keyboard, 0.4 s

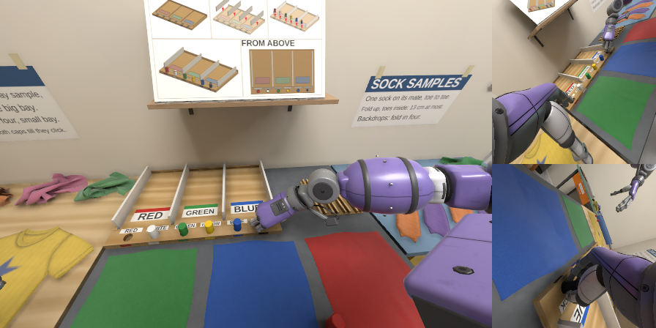R 55 450 308, -20 89 41, -90 0 -43, 17, tips 14 30 125, 24 62 125, 6 63 125, -10 43 55. L -407 292 40, 0 100 0, -38 0 -93, 96, tips 15 12 123, 21 -106 124, 4 -106 125, -13 -107 122. Base. Head -28 36. Camera 495, 0 59 81, 100 0 0

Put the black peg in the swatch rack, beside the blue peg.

R> x1 thumb -1 -12 3 index 1 4 1 middle 0 9 3
